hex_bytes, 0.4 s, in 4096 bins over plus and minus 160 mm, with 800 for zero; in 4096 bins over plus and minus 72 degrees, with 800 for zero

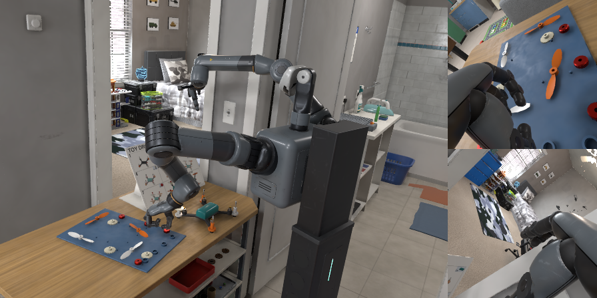R -109 358 1726, 11 90 41, -30 -37 88, 96, tips 17 -13 122, 29 106 123, 6 107 125, -18 107 121. L -188 754 1224, -2 100 1, 100 2 -5, 13, tips 17 -26 108, 26 -66 109, 6 -44 75, -13 -40 66. Base. Camera 828, 3 32 95, 100 -8 0

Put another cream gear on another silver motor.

80080080080080080000080080080080080080080080080080080080041172F95F7F47F577CDD7800800800800800800800800800800800800800800800
